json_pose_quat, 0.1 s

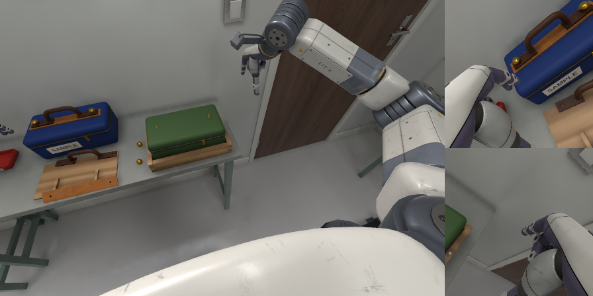R 598 -266 284, 0 0 -100, 100 0 0, 72, tips 15 -12 123, 16 105 124, 6 44 74, -10 40 66, -22 39 60. L 627 514 205, 0 0 -100, -100 0 0, 96, tips 15 12 123, 24 -105 124, 6 -106 125, -10 -40 66, -22 -39 60. Base. Camera 120 -22 633, 56 -18 -81, -30 -95 0
{"right": {"position": [0.598, -0.266, 0.284], "rotation": [0.000, -0.709, -0.705, 0.001], "gripper": 0.072, "thumb": [0.015, -0.012, 0.123], "index": [0.016, 0.105, 0.124], "middle": [0.006, 0.044, 0.074], "ring": [-0.010, 0.040, 0.066], "little": [-0.022, 0.039, 0.060]}, "left": {"position": [0.627, 0.514, 0.205], "rotation": [0.000, 0.707, -0.707, 0.000], "gripper": 0.096, "thumb": [0.015, 0.012, 0.123], "index": [0.024, -0.105, 0.124], "middle": [0.006, -0.106, 0.125], "ring": [-0.010, -0.040, 0.066], "little": [-0.022, -0.039, 0.060]}, "base": [0.000, 0.000, 0.000]}

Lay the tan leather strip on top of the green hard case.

{"right": {"index": [0.016, 0.106, 0.124], "little": [-0.021, 0.039, 0.059]}, "left": {"position": [0.614, 0.500, 0.188], "rotation": [-0.018, 0.707, -0.707, 0.015], "gripper": 0.086, "thumb": [0.015, 0.000, 0.124], "index": [0.024, -0.090, 0.125], "middle": [0.006, -0.094, 0.125], "little": [-0.021, -0.039, 0.061]}}
